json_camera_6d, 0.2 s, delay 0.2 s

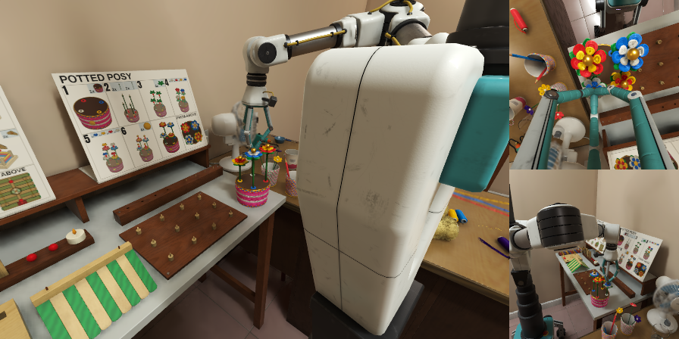R -5 -72 781, -5 89 46, -99 1 -12, 0, tips 0 -6 199, 5 3 198, -5 3 198. Base. Camera 459, 4 -89 -45
{"arm": {"position": [-0.005, -0.072, 0.781], "rotation": [0.106, 0.459, -0.882, -0.993, 0.006, -0.116], "gripper": 0.000, "thumb": [0.000, -0.006, 0.199], "index": [0.005, 0.003, 0.198], "middle": [-0.005, 0.003, 0.198]}, "base": [0.000, 0.000, 0.000]}

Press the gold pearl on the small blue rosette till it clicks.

{"arm": {"position": [-0.003, -0.062, 0.786], "rotation": [0.106, 0.454, -0.884, -0.993, 0.009, -0.114], "gripper": 0.000, "thumb": [0.000, -0.001, 0.197], "index": [-0.007, -0.003, 0.195], "middle": [0.005, -0.003, 0.196]}, "base": [0.000, 0.000, 0.000]}
